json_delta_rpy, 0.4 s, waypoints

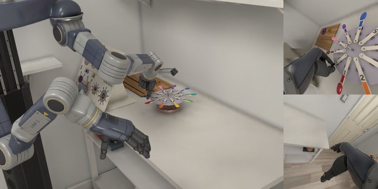R 568 -69 1009, 1 13 -99, 77 63 9, 96, tips 15 -12 123, 21 106 124, 4 106 125, -13 107 122, -28 104 102. L 222 506 872, -19 -12 -97, 58 -81 -1, 0, tips 15 -37 124, 16 -58 126, 6 -44 68, -10 -40 60, -20 -39 55. Base. Camera 1067 -600 1496, -57 71 -41, 80 60 -7

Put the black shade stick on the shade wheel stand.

{"right": {"position": {"x": 0.0, "y": 0.2, "z": -0.1}}, "left": {"position": {"x": 0.0, "y": 0.0, "z": 2.0}, "rotation": {"roll": 0.0, "pitch": 0.1, "yaw": 0.0}, "thumb": {"thumb_x": 0.0, "thumb_y": 2.1, "thumb_z": 0.0}, "index": {"index_x": 0.0, "index_y": -1.1, "index_z": 0.1}, "middle": {"middle_x": -0.1, "middle_y": 0.3, "middle_z": 0.6}, "ring": {"ring_x": -0.2, "ring_y": -0.1, "ring_z": -0.4}, "little": {"little_x": 0.6, "little_y": 0.0, "little_z": 0.1}}}
